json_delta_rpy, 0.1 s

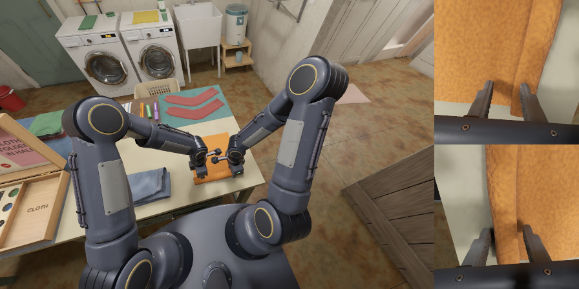R 330 -182 849, 0 0 -100, 100 0 0, 44. L 365 -35 850, 0 0 -100, -100 0 0, 36. Base. Head -16 56. Camera 42 -21 1556, 54 -16 -83, -28 -96 0

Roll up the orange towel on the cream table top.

{"right": {"position": {"x": -0.8, "y": 0.1, "z": -3.0}}}
